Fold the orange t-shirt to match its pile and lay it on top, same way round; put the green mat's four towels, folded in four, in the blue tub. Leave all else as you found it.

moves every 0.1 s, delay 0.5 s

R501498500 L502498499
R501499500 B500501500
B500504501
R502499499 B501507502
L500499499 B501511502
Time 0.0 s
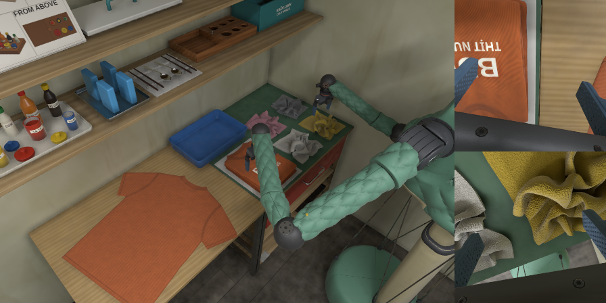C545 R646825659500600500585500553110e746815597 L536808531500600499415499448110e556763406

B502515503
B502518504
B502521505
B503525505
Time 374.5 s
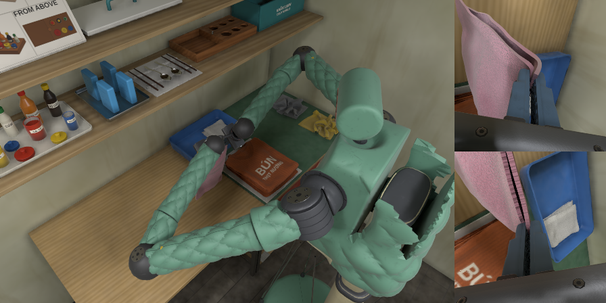C545 R496779541463581544448442562003e595705610 L464779515462581545448441562004e434759378

hold
hold
hold
hold
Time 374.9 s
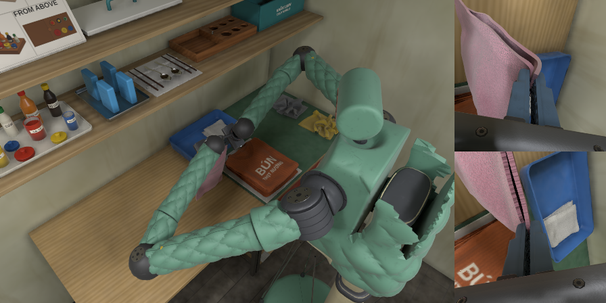C545 R496779541463581544448442562003e595705610 L464779515462581545448441562004e434759378

Re500506501
Re505518502
Re507531502
Re509538502
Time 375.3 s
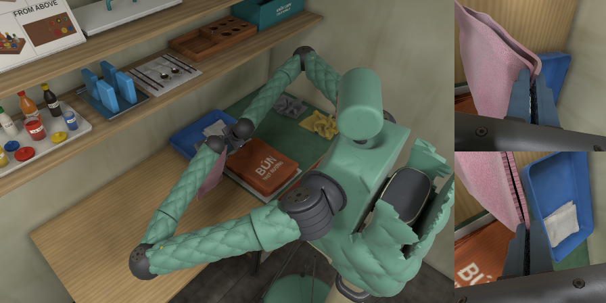C545 R496779541463581544448442562003e595705610 L464779515462581545448441562004e434759378

Re507535500
Re506531499
Re507535498
Re507535497
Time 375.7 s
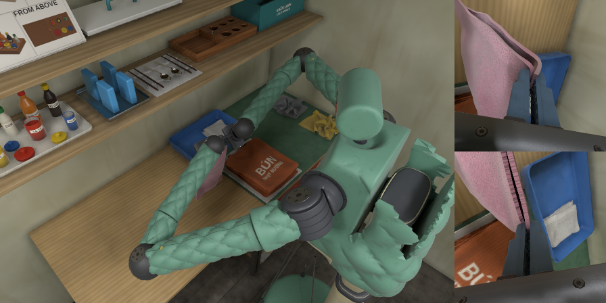C545 R496779541463581544448442562003e596707610 L464779515462581545448441562004e434759378

Re506533496
Re506532496
Re505533494
Re505533493
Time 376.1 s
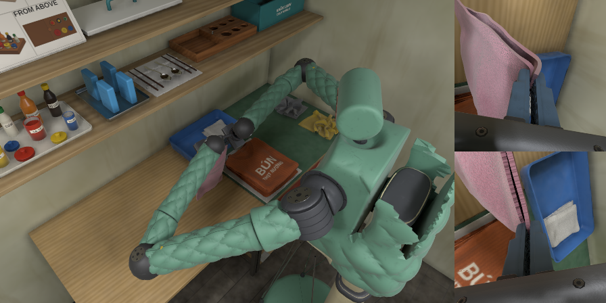C545 R496779541463582544448442563003e600725610 L464779515462581545448441562004e434759378

Re505531493
Re505531492
Re504526493
hold
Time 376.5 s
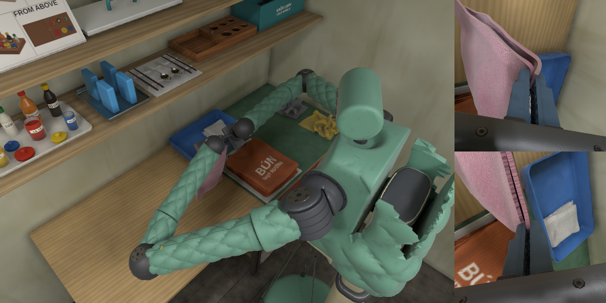C545 R496779541463582544448442563003e602735609 L464779515462581545448441562004e435759378

hold
R502498500501500500500
hold
B504493495
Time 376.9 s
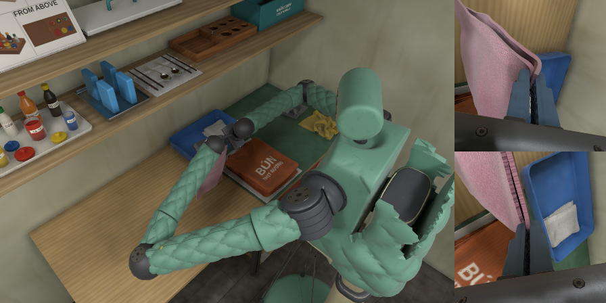C545 R496779541463582544447442563003e604751605 L464779515462581545448441562004e434759378

B510480486
B516468479
B520462475
B519464477
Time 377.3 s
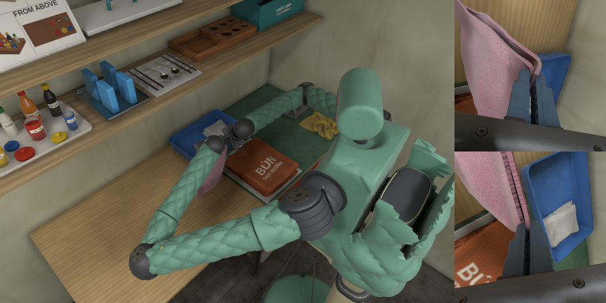C545 R496779541463581545448442562003e604752605 L464779515462581545448441562004e434759378

B513473482
B506487491
hold
hold
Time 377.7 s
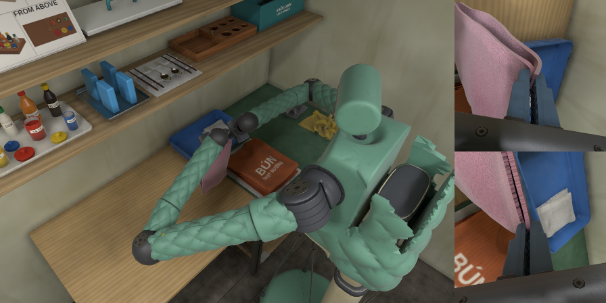C545 R504779556465581547451441564003e614752613 L471779531464581547450441564004e435759394

hold
hold
hold
hold
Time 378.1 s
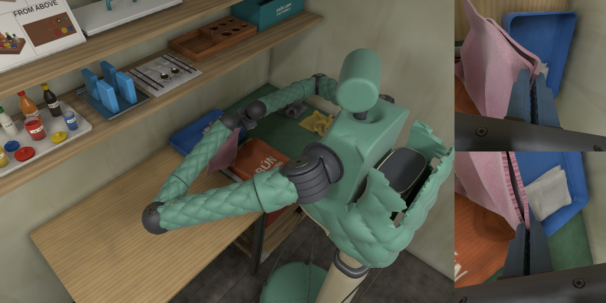C545 R514780575466582547453442567003e625752625 L480780551465581547453442567004e437759414

hold
hold
hold
R500497495 L500497495
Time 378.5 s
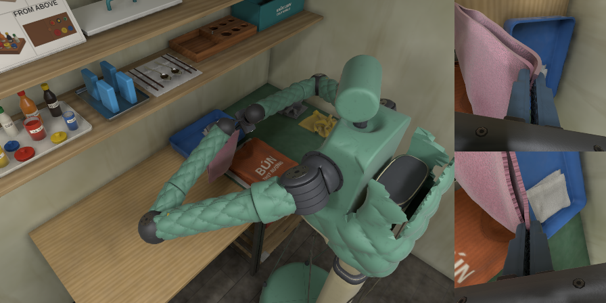C545 R512778568467581549453441566003e624751625 L478779545466581549453441566004e436759413

hold
R501500502 L500499502
R500499506501500501500 L499499505501500501500
R497498510503500502500 L498498508503500502500
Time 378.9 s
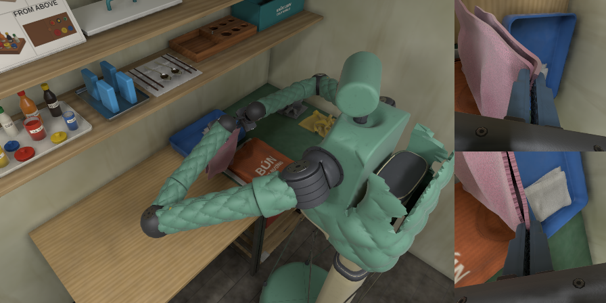C545 R513779572467581548453442566003e625752625 L479779548466581548453441566004e437759414

R492497514505499503500 L494497512504499503500
R487496519506498504500 L490496516505498504500
R482495525507497505500 L485496522507497505500
R479496531508496506500 L482496527508496506500
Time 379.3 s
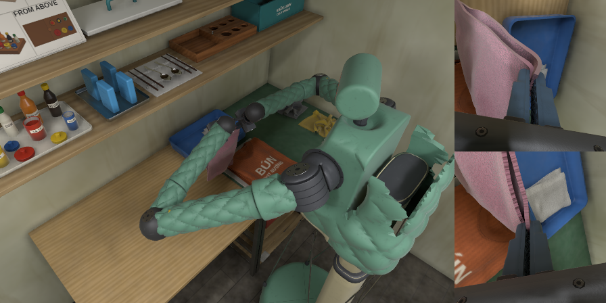C545 R512779571466581548453441566003e626751625 L478779548466581548453441566004e437759415

R475496536508496507500 L479496532508496507500
R473497538507496506500e504493503 L478496534507496507500
R473497539505496505500e502491503 L477497536506496505500
R472497540504496503500e500494502 L476498536504496503500
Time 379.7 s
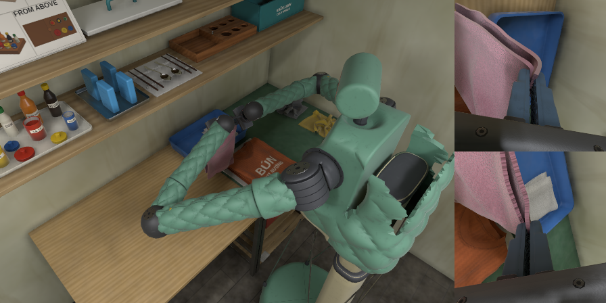C545 R507779579462576553455435561002e627750626 L474779554462576552455435561004e437760416

R471499540502496502500e497495501 L475499536502496502500
R470500541501496501500e494494501 L474500537501497501500
R469501542500496500500e491496500 L473501539501497500500
R469502542500497500500e487497499 L473502539501497500500
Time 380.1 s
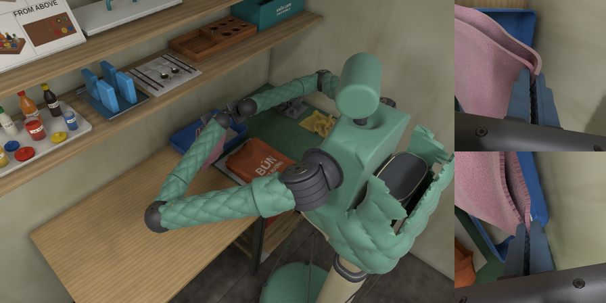C545 R495778596452566558457425550002e630746627 L464778571451566557458425550004e439762426

R470504540500497500500e485498498 L474504537500497500500
R473505535500497500500e483499497 L476505532500497499500
R478506526499498500500 L480506525500498499500
R483507518499499499500 L484508518499499499500
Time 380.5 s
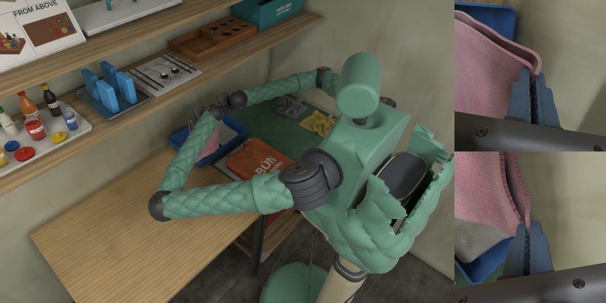C545 R482778615449565556455424547002e628743628 L452779587448564556456424547004e441762439

R487511511498500498500 L488511511498500498500
R491513507497500497500 L491513507497500497500
R494513504497500497500 L495513504497500496500
R497511502497500497500 L497511502498500497500
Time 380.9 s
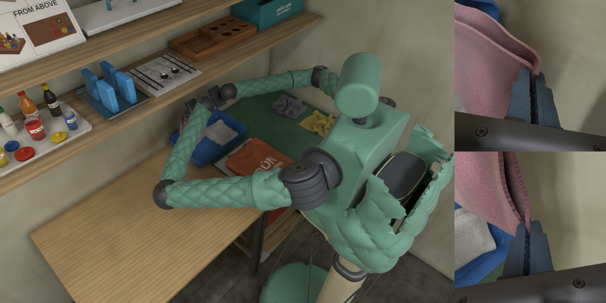C545 R470782631447565554453424546002e623742628 L441782602446565553453424546004e443761450

R499507500498500498500 L499507500499500498500
R500503499 L500504499499500499500
R501500499500500499500 L501500499499500499500
hold
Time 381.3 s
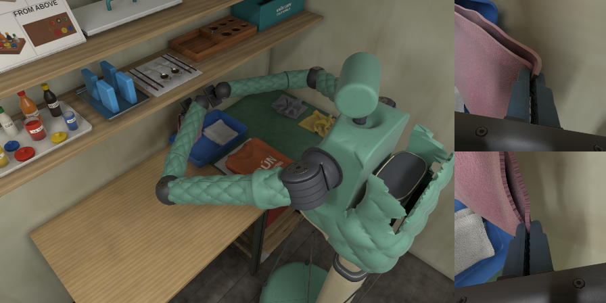C545 R466787635449570551451428549002e619743626 L437788607449570550451428549004e445762454

hold
R500499498
R500499498500499500500
hold
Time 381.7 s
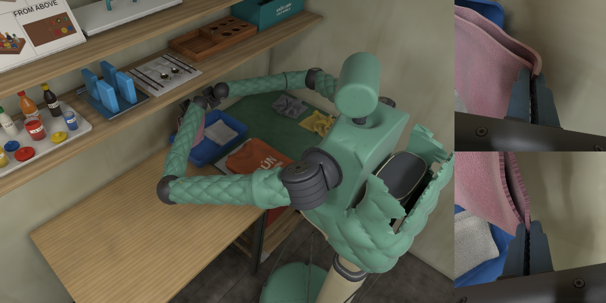C545 R465790636451571550449430551002e618744626 L437790607450571549449430550004e445762455

hold
hold
hold
hold
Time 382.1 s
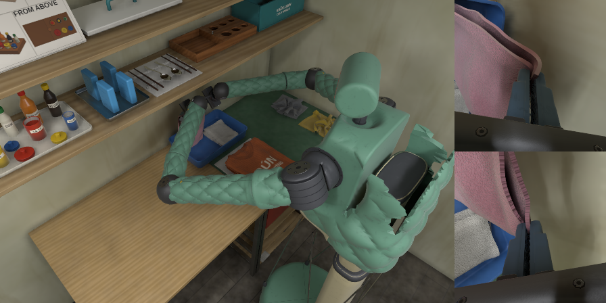C545 R465790636451572549449430550002e618744626 L437790607451572549449430551004e445762455

hold
hold
hold
hold
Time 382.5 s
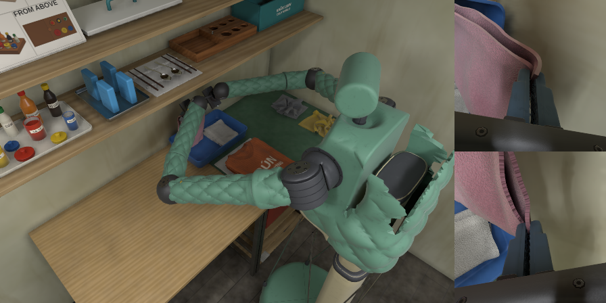C545 R465790636451572549449430550002e618744626 L437790607451572549449430551004e445762455

hold
hold
hold
hold
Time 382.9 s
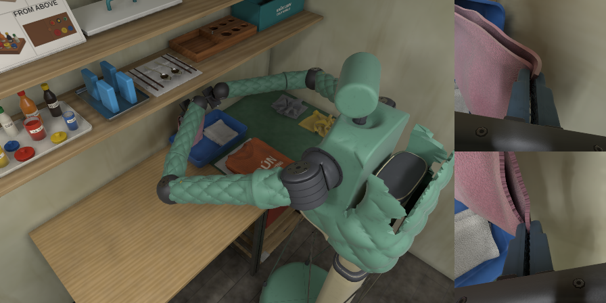C545 R465790636451572549449430550002e618744626 L437790607451572549449430551004e445762455

hold
hold
hold
hold
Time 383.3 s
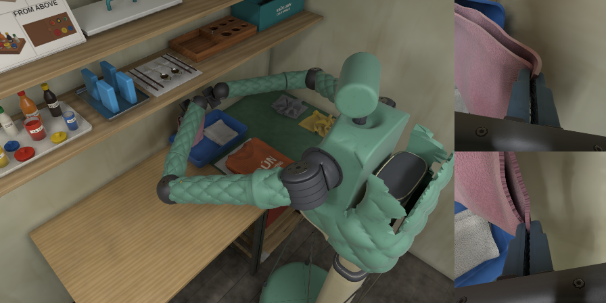C545 R465790636451572549449430550002e618744626 L437790607451572549449430551004e445762455

hold
hold
hold
hold
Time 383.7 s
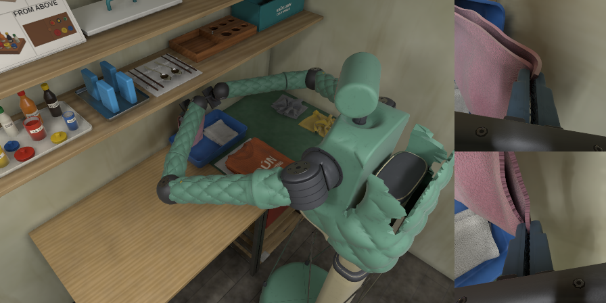C545 R465790636451572549449430550002e618744626 L437790607451572549449430551004e445762455

hold
hold
hold
hold
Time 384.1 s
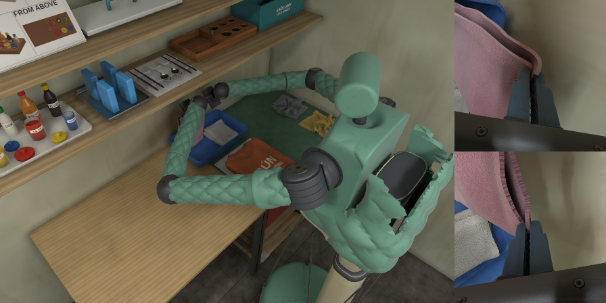C545 R465790636451572549449430550002e618744626 L437790607451572549449430551004e445762455

hold
hold
hold
hold
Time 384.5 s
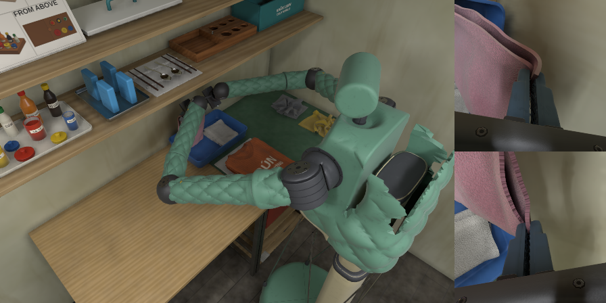C545 R465790636451572549449430550002e618744626 L437790607451572549449430551004e445762455

hold
hold
hold
R499498501 L499499501
R497498504 L497499504
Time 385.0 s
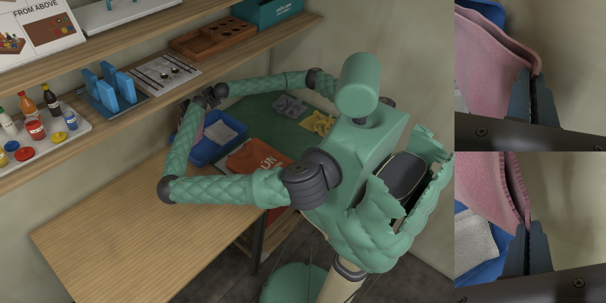C545 R465790636451572549449430550002e618744626 L437790607451572549449430551004e445762455

R495498508499500500500 L495499508
R492499512 L493500512
R491500515 L491503515499500499500e506495522
R491502515499500499500 L491505516
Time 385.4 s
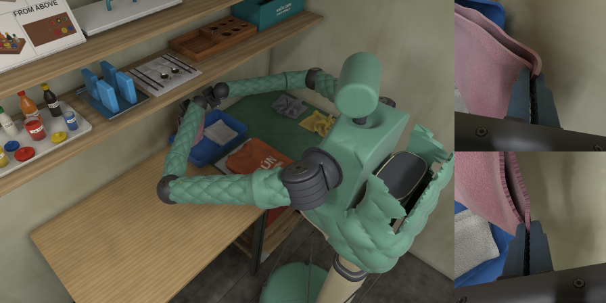C545 R465790636451572549449430550002e618744626 L437790607451572549449430551004e445762455

R493504512499500498500 L493507513499500498500
R496507508498499498500 L496511508498500498500
R501513500497500497500e487503495 L501515500497500497500
R506519494496500496500 L506520493496500496500
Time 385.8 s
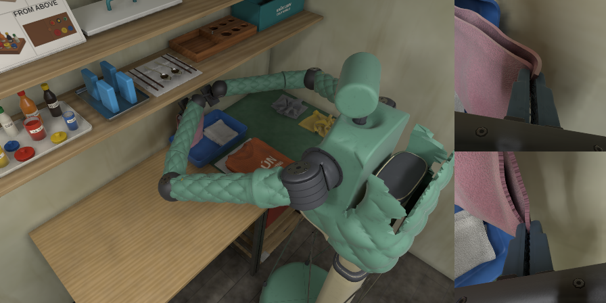C545 R462790640451572548449431551002e617743626 L434791612451572549449431551004e446762458

R509522489496500495500 L509523489496499495500
R512524487495500494500 L512524487495499494500
R516525483494500493500 L516524484494500493500
R520525480493500493500 L520524480493501493500
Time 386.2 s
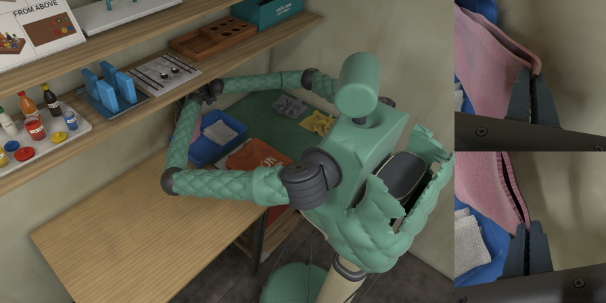C545 R460795646453576546446435553002e613743625 L432797617454575546447434553004e449761464

R522523478493500493500 L522522477493500493500
R524522476493500492500 L524522476492500492500
R524521476493500491500e499508497 L524521477492500492500
R522519477492500492500e498505498 L523519478492500492500
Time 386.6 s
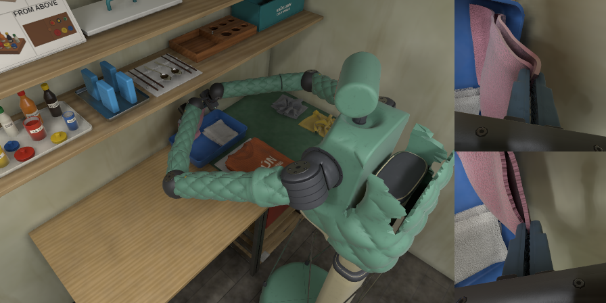C545 R464804641458581541442442557002e613746624 L436806613459581541442442557004e450764464

R522517477491500491500 L523517477492500491500
R522515478491500491500 L522515477492500491500
R523514477492500491500 L522514477492500491500e504505501
R522511478492500492500 L522511478492500492500
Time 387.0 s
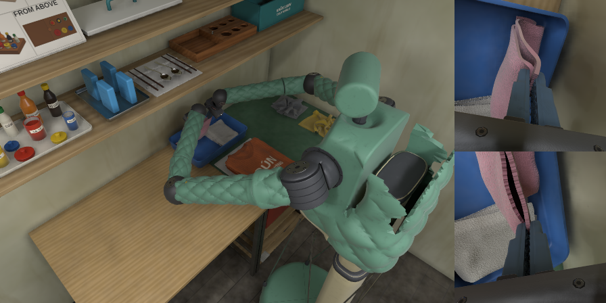C545 R473815632467589532437454563002e617750624 L445817604468589532437455563004e451769460

R520508480493500492500 L520508480492500492500
R517506483494500493500 L517507483493500493500
R513504486495500495500 L513504486495500495500
R510503489496500496500 L510503489496500496500
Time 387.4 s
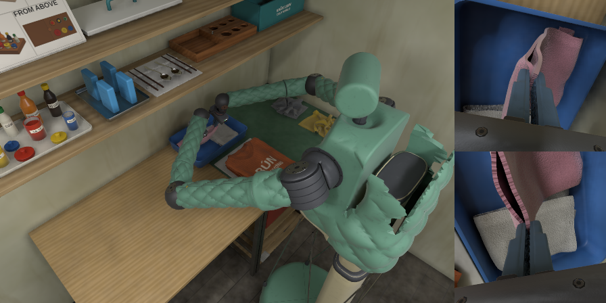C545 R484824622480596519432473568002e620752624 L456825593480596520432472567004e452773456

R507501492497500497500 L507501492497500497500
R505500495498500498500 L505500495498500498500
R503499497
hold
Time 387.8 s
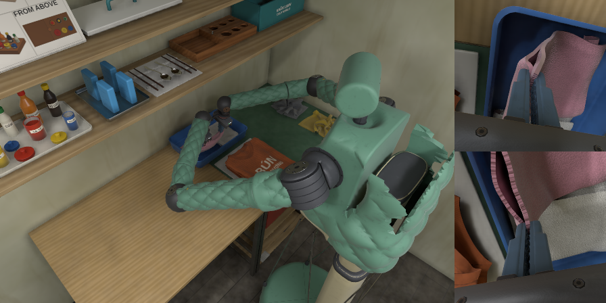C545 R491827614489599510430485570002e622753623 L463829586490599510430485570004e452775454

hold
R500498499
hold
hold
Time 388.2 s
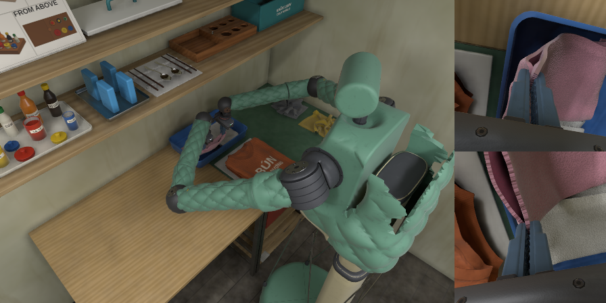C545 R493828612492599507430490570002e622754623 L465830584492599507429489570004e453776454

hold
R502498497 L502498497
R504498495 L503498495
R506497493499500499500 L505497493499500499500
R509496491499500498500 L508497492
R510496489 L509497491499501498500
R510497488499500498500 L509497490
R510497489 L509496490498500498500
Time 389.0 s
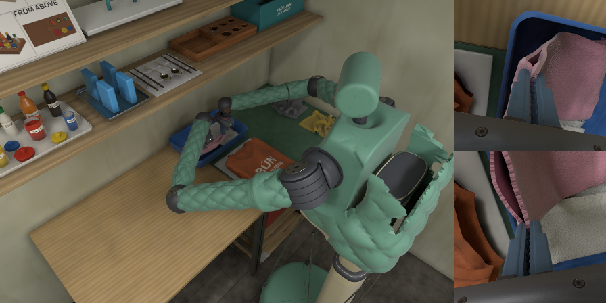C545 R494828612492599507430489570002e623754623 L465830584492599507429489570004e453776453

R510496489499500499500 L509496490
R511496489499500499500 L509496491499500499500
R510497490499500498500e498499500 L509497492499500499500
R507497492 L506497493
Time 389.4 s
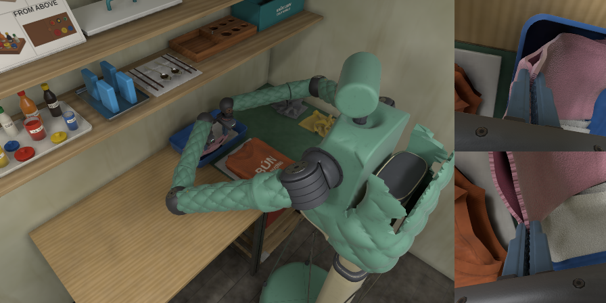C545 R497827609494600506429491570002e625754624 L468829581494600506429491570004e452777452

R504497495499500499500 L504497495499500499500
hold
R501499498
hold
